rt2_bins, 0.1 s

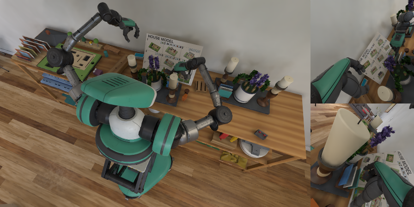R 545 -121 941, 12 0 -99, 8 100 1, 71, tips 15 -12 123, 15 105 124, 7 44 73, -10 40 65, -22 40 57. L 509 176 1200, 4 -1 -100, -89 46 -4, 38, tips 15 -21 124, 24 -73 125, 6 -74 125, -10 -40 66, -22 -39 59. Base. Camera -168 -256 1815, 45 20 -87, 37 -93 -2

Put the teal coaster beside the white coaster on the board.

0 124 115 131 128 129 114 66 128 128 128 128 128 128 128 128 128 128 128 129 129 128 129 128 128 128 128 128 128 154 128 128 128 128 128 128 128 128 128 128 128 128 128 128 128 128 128 128
